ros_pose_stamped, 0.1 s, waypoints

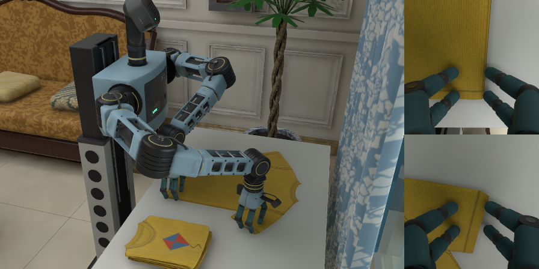R 507 -232 778, 0 0 -100, -35 -94 0, 33, tips 19 -25 131, 19 24 131, -19 24 131, -19 -24 131. L 222 -148 777, 0 0 -100, -1 -100 0, 32, tips 19 24 131, 19 -24 131, -19 -24 131, -19 24 131. Base. Camera 637 -1226 1623, -25 85 -47, 96 28 0
right_pose: {position: {x: 0.5068, y: -0.2318, z: 0.7776}, orientation: {x: 0.984, y: -0.178, z: -0.001, w: 0.000}}
right_gripper: {position: 0.0328}
right_thumb: {thumb_x: 0.0186, thumb_y: -0.0246, thumb_z: 0.1307}
right_index: {index_x: 0.0186, index_y: 0.0244, index_z: 0.1313}
right_middle: {middle_x: -0.0186, middle_y: 0.0244, middle_z: 0.1313}
right_ring: {ring_x: -0.0186, ring_y: -0.0244, ring_z: 0.1313}
left_pose: {position: {x: 0.2222, y: -0.1482, z: 0.7775}, orientation: {x: 1.000, y: -0.004, z: 0.000, w: 0.001}}
left_gripper: {position: 0.0324}
left_thumb: {thumb_x: 0.0186, thumb_y: 0.0242, thumb_z: 0.1312}
left_index: {index_x: 0.0186, index_y: -0.0244, index_z: 0.1311}
left_middle: {middle_x: -0.0186, middle_y: -0.0244, middle_z: 0.1311}
left_ring: {ring_x: -0.0186, ring_y: 0.0243, ring_z: 0.1311}
base: {forward: 0.0000, left: 0.0000, turn_left: 0.000}

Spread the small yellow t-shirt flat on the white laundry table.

right_pose: {position: {x: 0.5065, y: -0.2319, z: 0.7763}, orientation: {x: 0.984, y: -0.178, z: -0.001, w: 0.000}}
right_gripper: {position: 0.0326}
right_thumb: {thumb_x: 0.0186, thumb_y: -0.0247, thumb_z: 0.1306}
right_index: {index_x: 0.0186, index_y: 0.0243, index_z: 0.1313}
right_middle: {middle_x: -0.0186, middle_y: 0.0243, middle_z: 0.1314}
right_ring: {ring_x: -0.0186, ring_y: -0.0243, ring_z: 0.1314}
left_pose: {position: {x: 0.2227, y: -0.1481, z: 0.7755}, orientation: {x: 1.000, y: 0.000, z: -0.001, w: 0.000}}
left_gripper: {position: 0.0320}
left_thumb: {thumb_x: 0.0186, thumb_y: 0.0237, thumb_z: 0.1314}
left_index: {index_x: 0.0186, index_y: -0.0246, index_z: 0.1315}
left_middle: {middle_x: -0.0186, middle_y: -0.0246, middle_z: 0.1315}
left_ring: {ring_x: -0.0186, ring_y: 0.0245, ring_z: 0.1315}
base: {forward: 0.0002, left: 0.0005, turn_left: -0.001}
